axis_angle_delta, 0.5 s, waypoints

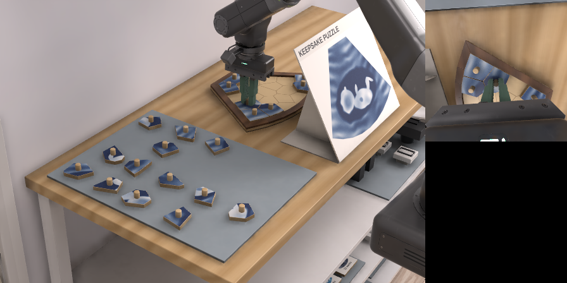R 658 -128 32, 0 0 -100, 99 13 -1, 10. Base. Camera -273 1090 874, 55 -64 -53, -76 -66 1

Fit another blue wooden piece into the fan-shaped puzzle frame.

position: 0.0 0.0 -0.1; gripper: 2.3
base: 0.0 0.0 0.0
